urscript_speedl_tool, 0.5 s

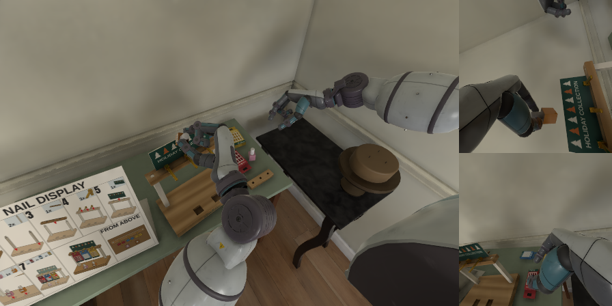R 173 489 570, -66 65 -39, -50 0 86, 19, tips 21 31 153, 22 85 155, 9 54 93. L -107 365 361, -87 15 47, -36 45 -81, 3, tips 22 -41 153, 24 -74 155, 9 -55 79. Base. Camera 1511, 0 76 65, 100 0 0

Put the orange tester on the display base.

speedl(in_tool([0.000, 0.000, 0.000, 0.00, 0.00, 0.00]), a=5) # right
rq_move(214) # right
set_thumb([0.000, 0.000, 0.000]) # right
set_index([0.000, 0.000, 0.000]) # right
set_middle([0.000, 0.000, 0.000]) # right
speedl(in_tool([0.099, 0.142, -0.102, -0.61, 0.21, -0.12]), a=5) # left
rq_move(255) # left
set_thumb([0.000, 0.000, 0.000]) # left
set_index([0.000, 0.000, 0.000]) # left
set_middle([0.000, 0.000, 0.000]) # left
set_base([0.000, 0.000, 0.000])
